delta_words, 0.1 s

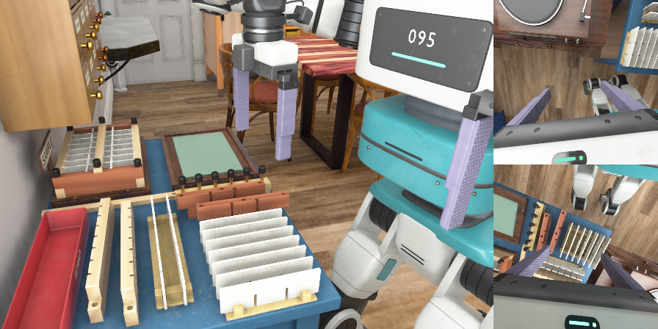R 25 277 628, 0 100 0, 48 0 -88, 128. L 246 234 270, 0 100 0, -49 0 87, 128. Base. Camera 1263, 0 47 88, 100 0 0

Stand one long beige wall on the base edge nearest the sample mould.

R left 4 down 2 cw 2 L right 0 B500500500
